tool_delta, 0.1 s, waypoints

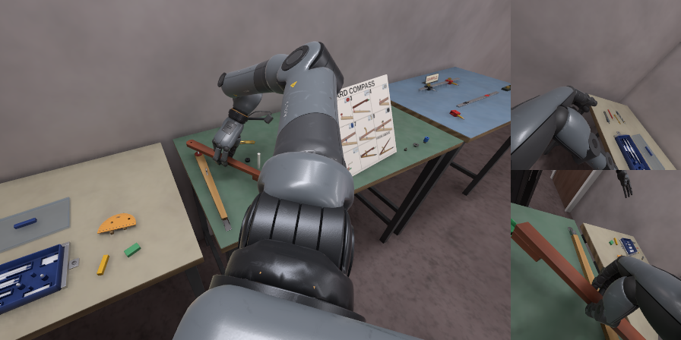R -96 509 628, -17 98 11, -54 0 -84, 19, tips 16 30 123, 25 65 125, 6 65 124, -14 43 56. L -424 384 -123, -30 29 91, 94 -7 33, 96, tips 17 13 122, 29 -106 123, 6 -107 125, -18 -107 121. Base. Head -74 42. Camera 582, 0 66 75, 100 0 0

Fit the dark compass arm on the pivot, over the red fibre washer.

R499500499500500500486t505536483i498480493m500482492r500500500 L500500501 B500500500 E501500
